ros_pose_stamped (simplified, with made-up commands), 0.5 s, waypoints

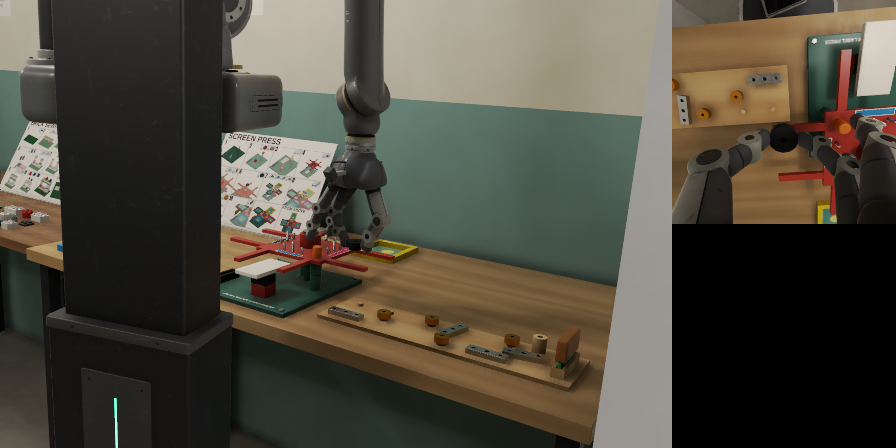R 388 -159 942, 0 0 -100, 37 93 0, 32, tips 0 -29 176, 30 95 177, 0 26 178, -30 94 176. Base. Camera -848 -532 1267, 92 31 -22, 33 -94 5
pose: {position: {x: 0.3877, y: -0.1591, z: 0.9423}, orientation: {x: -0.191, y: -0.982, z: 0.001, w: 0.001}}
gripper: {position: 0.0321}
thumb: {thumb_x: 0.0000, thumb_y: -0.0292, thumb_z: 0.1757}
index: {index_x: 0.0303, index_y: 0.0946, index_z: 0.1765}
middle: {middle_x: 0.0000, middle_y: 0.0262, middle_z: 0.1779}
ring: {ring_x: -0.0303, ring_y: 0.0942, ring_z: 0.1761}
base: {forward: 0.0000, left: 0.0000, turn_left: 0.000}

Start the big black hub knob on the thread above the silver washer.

pose: {position: {x: 0.4578, y: -0.0712, z: 0.9665}, orientation: {x: 0.194, y: -0.981, z: 0.003, w: 0.001}}
gripper: {position: 0.0175}
thumb: {thumb_x: 0.0000, thumb_y: -0.0193, thumb_z: 0.1729}
index: {index_x: 0.0303, index_y: 0.0942, index_z: 0.1767}
middle: {middle_x: 0.0000, middle_y: 0.0119, middle_z: 0.1737}
ring: {ring_x: -0.0303, ring_y: 0.0941, ring_z: 0.1762}
